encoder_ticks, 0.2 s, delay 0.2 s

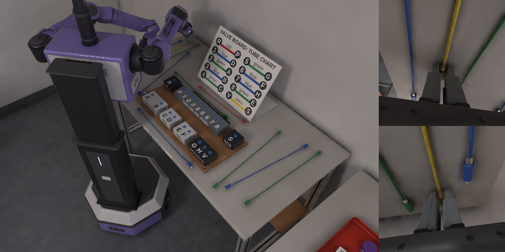R joints 100 11 27 51 104 53 -122, 705 -275 837, 31 -25 -92, 63 78 0, 12. L joints 97 -17 48 56 102 97 -12, 445 -57 836, -28 25 -93, -66 -75 0, 12. Torso joints 754. Base. Camera -997 -626 2045, 64 14 -76, 19 -98 -2
3187,2172,2359,2624,3232,2653,657,12,3153,1854,2600,2688,3206,3152,1913,12,754,0,0,2048

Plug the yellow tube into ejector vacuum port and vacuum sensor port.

3242,2187,2361,2668,3233,2681,642,0,3206,1878,2624,2738,3213,3166,1918,0,754,0,0,2048
